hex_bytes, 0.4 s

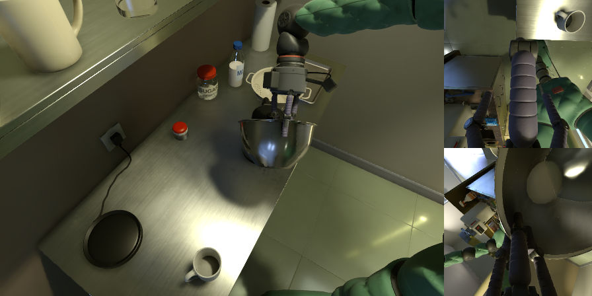R 154 455 375, -5 72 -69, 5 69 72, 22. L -96 428 -106, 0 100 0, 4 0 100, 102. Camera 822, 1 82 58, 100 -1 0

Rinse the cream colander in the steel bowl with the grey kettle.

80180D7D18357F8807FF1800800800800800800000
